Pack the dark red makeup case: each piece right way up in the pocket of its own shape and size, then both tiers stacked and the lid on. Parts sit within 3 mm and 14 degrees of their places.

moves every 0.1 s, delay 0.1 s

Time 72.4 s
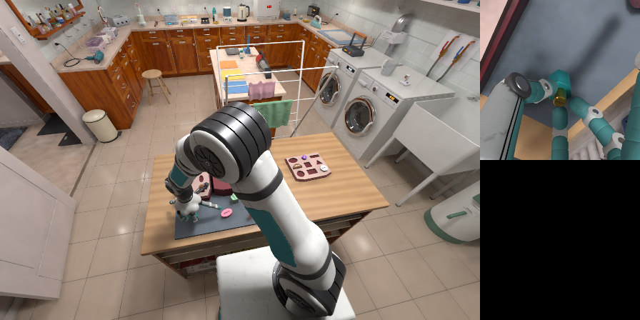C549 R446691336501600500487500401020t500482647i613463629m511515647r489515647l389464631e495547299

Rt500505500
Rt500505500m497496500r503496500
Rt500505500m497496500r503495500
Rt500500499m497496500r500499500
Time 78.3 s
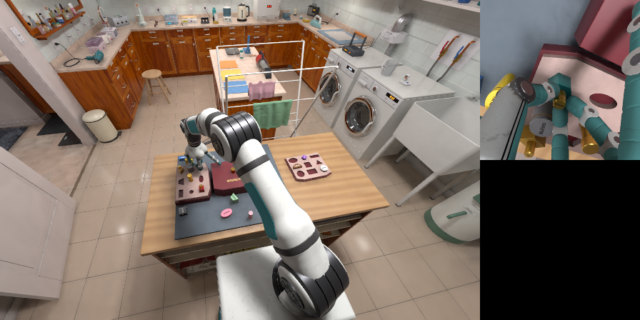C549 R445684402498600500469499405015t500484647i601467639m509512647r491513647l402469641e496571328

Ri508498494m503504500l489496492
Rt500498500i509497492l493497495
Ri507498494r499501500l495498496
R501495500l495498496
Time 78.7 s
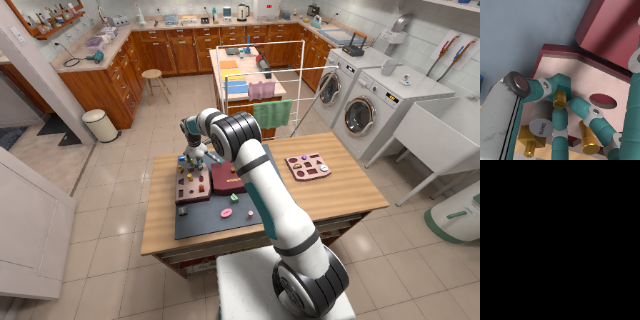C549 R445684402498600500469499405023t500481647i608465633m512516647r489516646l394465635e496571328

R500489500t500498500m501501500r499501500l494498495
R496480503500496500500t500496500i504499496m502503500r498503500
R490474508500491500500l496499496
R481479517500484499500
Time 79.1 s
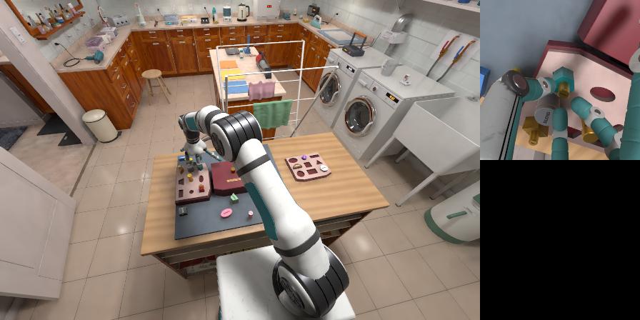C549 R441675406498600500478500403029t500477647i610465632m513518647r487518646l389464630e495570328

R473488524500478499500i504499496
R473496524500478499500i504499496
R477500520501481499500
R483503515501485500500
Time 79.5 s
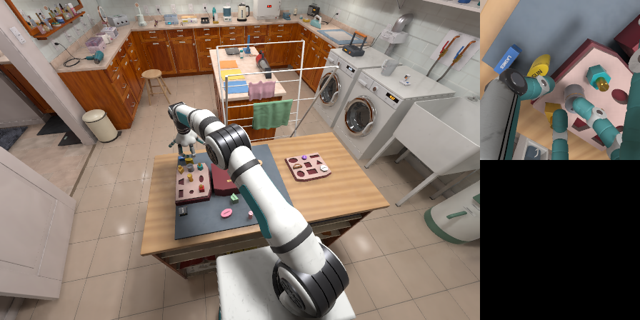C549 R431674414500600500505500400030t500477647i610465632m514518647r487519646l388463629e489587333

R489506509500490500500
R495506504500495500500
R499503501
hold
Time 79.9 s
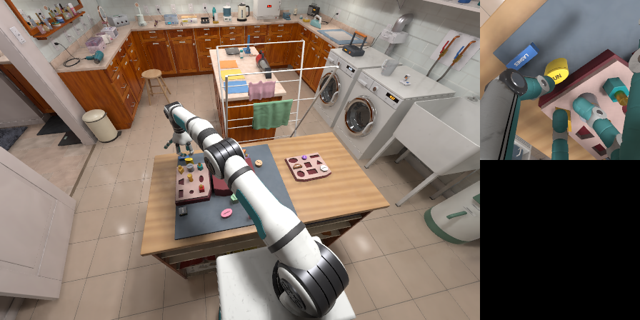C549 R427676417501600500515500401030t500477647i610465632m514518647r487519646l387463629e487598336

hold
hold
R500502498500502501500
R499506498500505501500
R498515498500509500500
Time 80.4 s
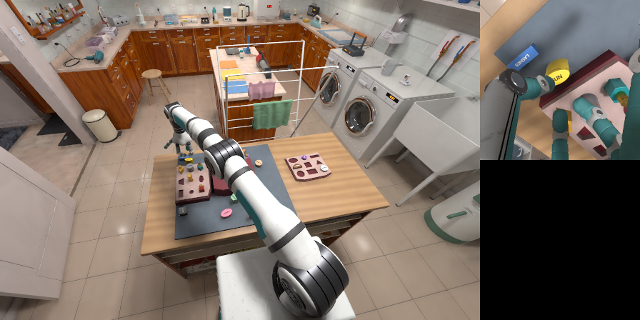C549 R427678417500600500511500401030t500477647i610465632m514518647r487519646l387463629e487599336

R498523499500510500500
R499528499501507500500
R501526499
R502518498
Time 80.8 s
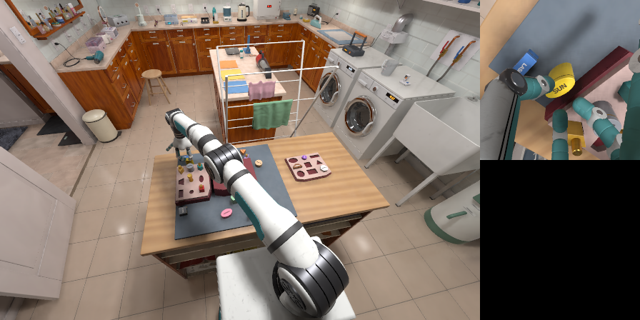C549 R426689417500600500501500400030t500477647i610465632m514518647r487519646l387463629e486606336

R502509498t500502500i503499497m499499500r501499500
R501502499t500506500m497496500r503496500
hold
Rt500506500m497496500r503496500
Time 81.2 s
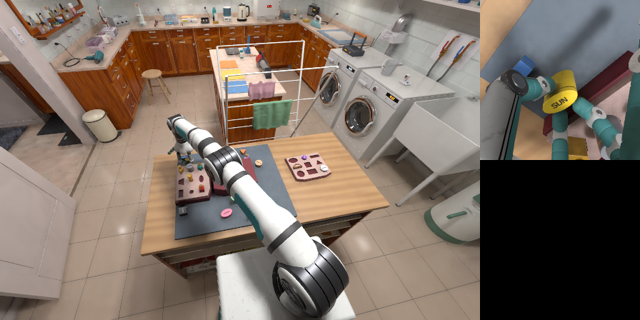C549 R426692417500600500501500400025t500481647i610465632m512517647r488517647l387463629e486608337

Rt500501500m499499500
Rt500507496i502499498m496495497r503495497l501500501
Rt500512493i499500500m493490494r506491494l505502504
Rt500517489i496501503m491487491r508488491l506502505
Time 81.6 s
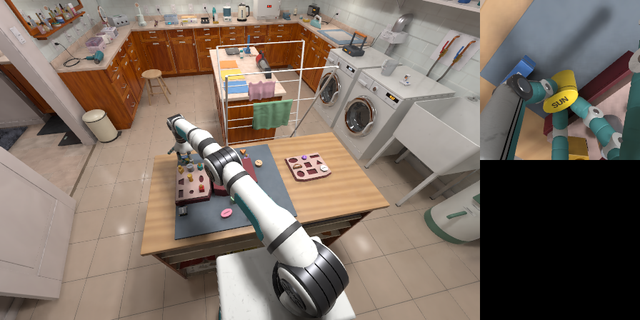C549 R426692417500600500501500400021t500483647i609465632m511515647r489515647l388464630e486608337

Rt500516491i494502504l506502505
Rt500516491i496501503r508488493l506502505
Ri498500501l506502505
Rl506502504
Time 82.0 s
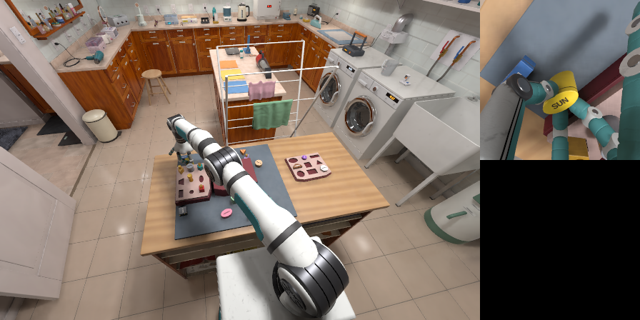C549 R426692417500600500501500400019t500483646i600468640m510515646r490515646l395466636e486608337

Ri501500499l506502504
Rl507502504
Ri503499498l507502504
Rl507502504
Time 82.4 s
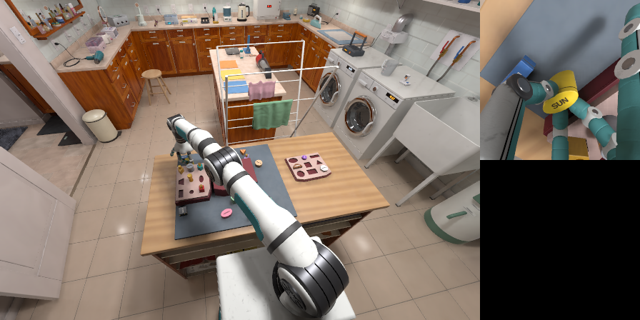C549 R426692417500600500501500400019t500483646i596469643m510515646r490514646l404469641e486608337

R502498498l506502503
Rl505502503
hold
hold
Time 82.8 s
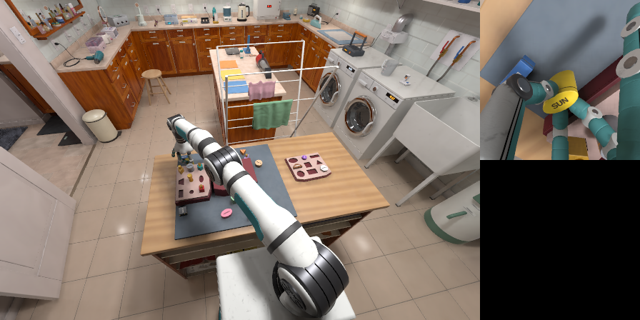C549 R426692417500600500501500400019t500483646i597468642m510515646r490514646l410471645e486607336

R502493498
R502486498
R503473497500502500500m493487493
R505463494499505500500
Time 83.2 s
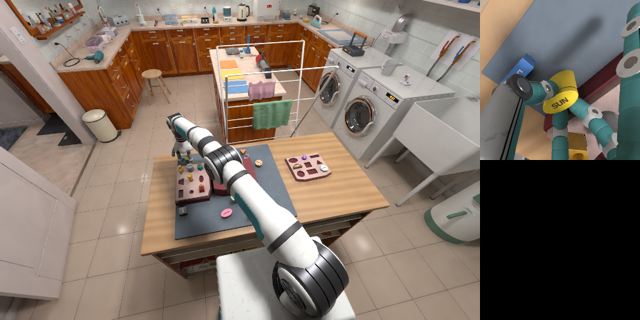C549 R426686417500600500500500400019t500483646i597468642m510515646r490514646l411471645e486603336

R508456488500513500500
R513457481500522500500
R518461475500529500500
R521469471500535499500
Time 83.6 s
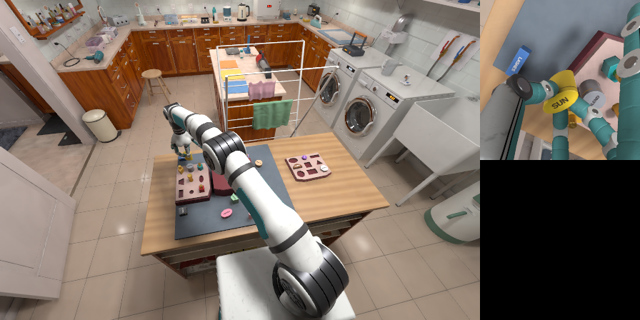C549 R430670411500600501477501403019t500483646i597468642m511515647r490515646l411471645e490579330

R522481468500538499500
R522492468500539500500
R523498468500539500500
R522500468500538499500
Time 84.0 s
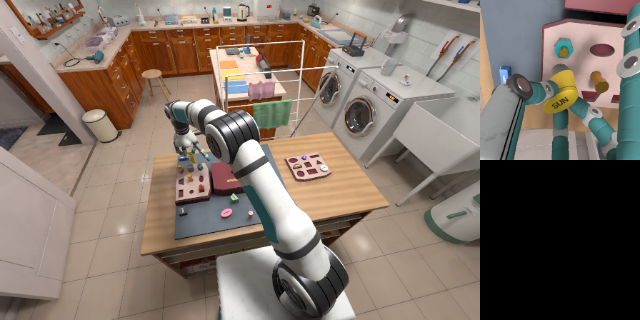C549 R440664397500600501423501436019t500483646i597468642m511515647r490515646l411471645e497561321

R520506471499535499500
R518515475500531500500m493487492r506488493
R513525483500521500500
R507531490500511500500
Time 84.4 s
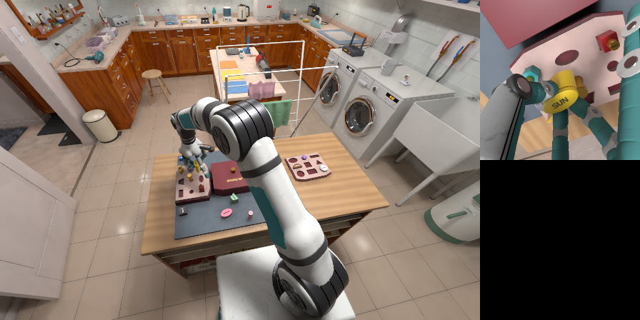C549 R446669387501600501404501473019t500483646i597468642m511515647r490514646l411471645e499555316

R503527495499505499500
R502516498
hold
R502500499
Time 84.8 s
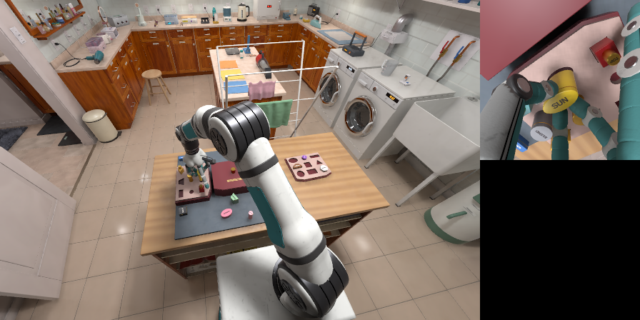C549 R448679385502600500402502480019t500483646i597468642m511514646r490514646l411471645e498558318

R501499499
hold
hold
hold
hold
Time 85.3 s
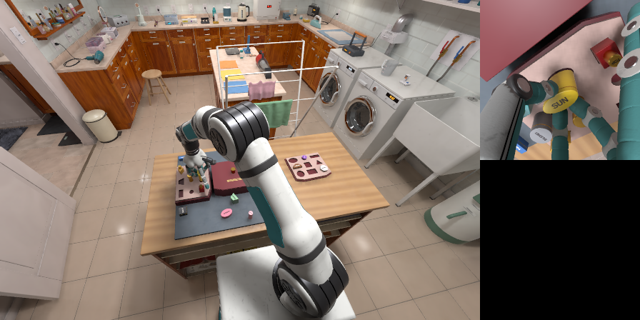C549 R447679385502600500402502480019t500483646i597468642m511514646r490514646l411471645e498558319

R501499500
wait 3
R501499499
R501501499500501501500
R501502499
R501502500
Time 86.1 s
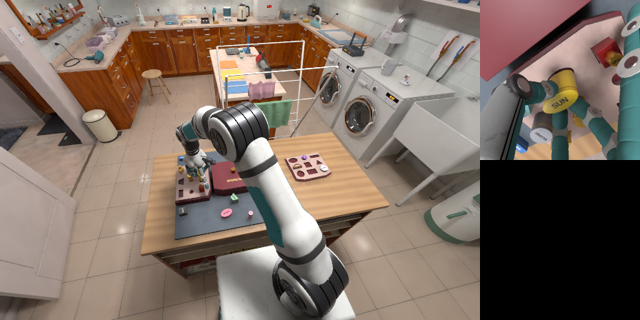C549 R447680385501600500402501480019t500483646i597468642m511514646r490514646l411471645e497559319

R501502500
R501503499
R501503499
R501503499
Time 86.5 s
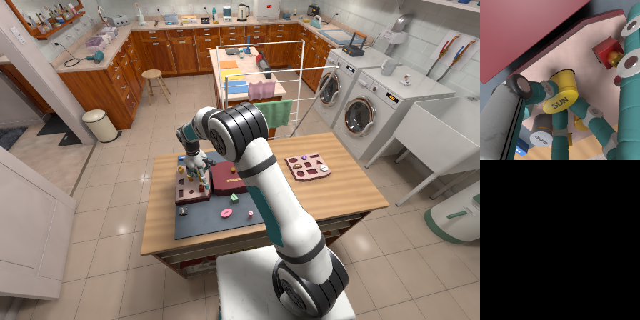C549 R447682386501600500402501480019t500483646i597468642m511514646r490514646l411471645e497560320

R501503499
R501503499
R501502499m494486492r506488493
hold
